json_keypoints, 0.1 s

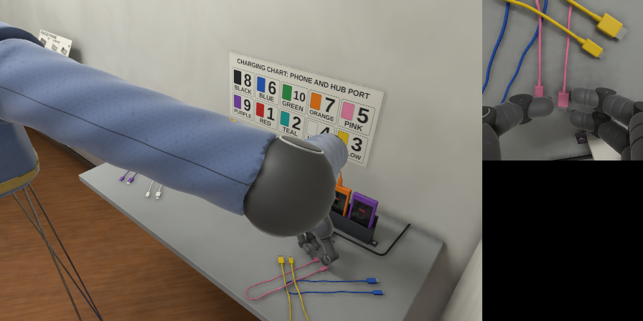R 691 -587 879, 10 -10 -99, 27 96 -7, 18, tips 0 -21 158, 15 19 160, -15 19 160. Base. Camera 39 -950 1661, 58 61 -54, 73 -69 1
{"arm": {"points": [678.9, -574.7, 997.7, 685.7, -604.9, 880.2, 695.8, -568.5, 877.5], "thumb": [0.0, -21.3, 158.3], "index": [15.2, 19.0, 160.0], "middle": [-15.2, 19.0, 159.6]}, "base": [0.0, 0.0, 0.000]}

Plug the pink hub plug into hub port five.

{"arm": {"points": [678.3, -574.5, 987.7, 685.2, -604.5, 870.1, 695.3, -567.9, 867.5], "thumb": [0.0, -21.4, 158.3], "index": [15.2, 19.2, 160.0], "middle": [-15.2, 19.2, 159.7]}, "base": [-0.1, 0.0, 0.000]}
